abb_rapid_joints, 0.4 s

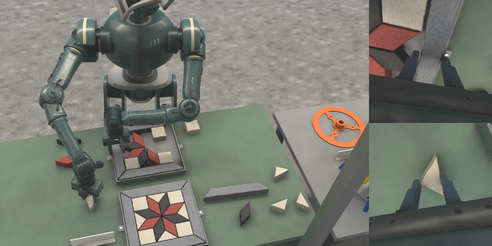R joints 84 23 -110 54 -81 69 51, 593 -208 44, 0 0 -100, 36 93 0, 39. L joints 64 -3 -87 84 -116 91 96, 363 -106 48, -1 0 -100, 17 -99 0, 44. Torso joints 420. Base. Camera 1531 1 1584, -65 10 -76, 8 100 6
T_ROB_R: MoveAbsJ [83.9,23.0,-109.7,53.8,-81.0,68.8,51.1], vmax, fine, tool0;
T_ROB_R: g_MoveTo 38.8;
T_ROB_L: MoveAbsJ [63.5,-3.0,-87.3,84.2,-116.4,91.1,96.1], vmax, fine, tool0;
T_ROB_L: g_MoveTo 43.5;
Set_torso [420.3];
Set_base [0.0,0.0,0.0];

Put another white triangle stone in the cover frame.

T_ROB_R: MoveAbsJ [89.1,25.8,-108.9,60.2,-80.8,72.7,52.7], vmax, fine, tool0;
T_ROB_R: g_MoveTo 27.4;
T_ROB_L: MoveAbsJ [65.6,1.3,-83.9,90.7,-114.1,95.0,102.1], vmax, fine, tool0;
T_ROB_L: g_MoveTo 55.8;
